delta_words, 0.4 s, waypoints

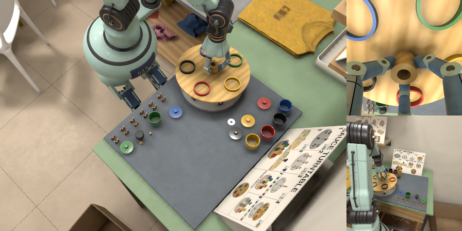R 79 1028 712, -5 100 -8, 43 -5 -90, 29, tips 0 -22 146, 19 12 146, -19 12 146. Base. Camera 1171, -6 89 45, 100 7 0

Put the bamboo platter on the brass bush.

R left 1 down 4 near 1 tipaway 4 tipright 3 close 14t500528484i466480474m533476473 B500500500
